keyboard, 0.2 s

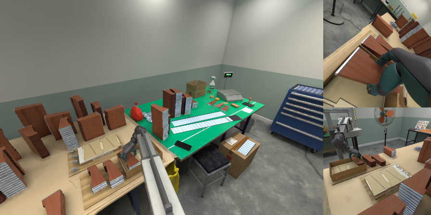R -244 800 674, -2 100 1, -83 -1 -55, 59, tips 15 11 122, 24 85 123, 7 85 123, -8 28 64, -17 31 56. Base. Camera 904, 0 48 88, 100 0 0

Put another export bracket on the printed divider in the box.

> f30 w1 x14
